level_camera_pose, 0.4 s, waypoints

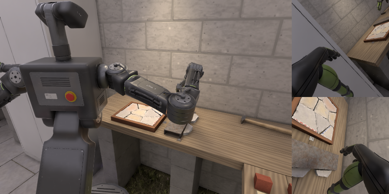R 223 409 897, 38 91 18, -59 8 80, 96, tips 15 -12 123, 24 106 124, 6 106 126, -10 40 66, -21 39 60. L -757 319 1040, 41 88 24, -77 47 -44, 96, tips 15 12 123, 21 -106 124, 4 -106 125, -13 -107 122, -28 -104 102. Base. Camera 603, -1 41 91, 100 2 0
R556602474538591518441508580096t500500500i500500500m500500500r500500500l500500500 L311580510541588524423547456096t500500500i500500500m500500500r500500500l500500500 B500500500

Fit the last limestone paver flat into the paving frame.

done
